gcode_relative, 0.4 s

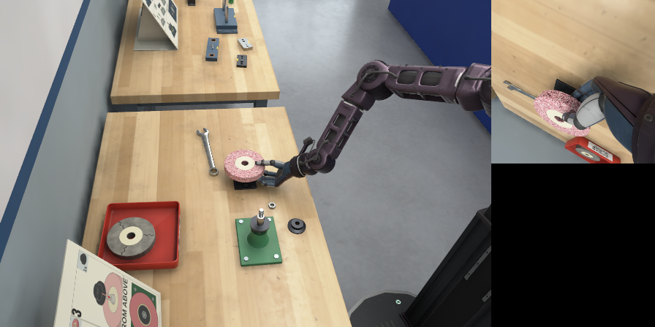R 490 -476 55, 84 -55 4, 2 -4 -100, 14, tips 13 26 104, 18 52 105, 4 52 105, -11 52 102, -23 51 92. Base. Camera 861 316 940, -27 -65 -71, -94 34 5

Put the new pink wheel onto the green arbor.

G91 G1 X0.1 Y-0.7 Z4.8 A-4.6 B-3.2 C-0.1 S0.2
